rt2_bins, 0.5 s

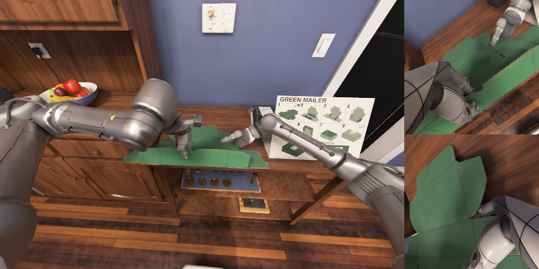R 639 -48 887, -36 92 -16, 42 1 -91, 104, tips 9 -10 133, 25 112 135, 6 113 135, -12 113 132. L 472 85 991, -29 -6 -96, -96 7 28, 0, tips 18 -46 132, 24 -59 134, 7 -59 134, -11 -58 132. Base. Camera 166 6 1366, 74 5 -67, 7 -100 0

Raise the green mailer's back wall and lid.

0 157 108 126 127 122 120 12 129 134 129 128 122 129 128 128 128 128 128 128 152 102 77 128 101 129 255 128 127 128 128 129 127 128 128 128 128 128 128 128 128 128
